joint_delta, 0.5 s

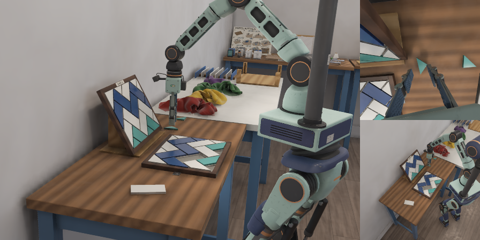R joints -7 43 10 95 -10 44 -17, 542 131 52, -1 1 -100, 62 -79 -1, 46. Torso joints 399. Base. Camera -638 1360 554, 65 -70 -29, -72 -69 4

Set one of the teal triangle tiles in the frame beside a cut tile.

R503513495484502496505500 B500500500
